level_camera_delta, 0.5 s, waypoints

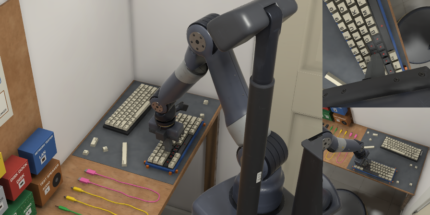R 6 1211 1407, 6 99 12, 86 1 -50, 0. Base. Camera 1252, -1 59 80, 100 2 0

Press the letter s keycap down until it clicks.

R500493502500501499528 B500500500
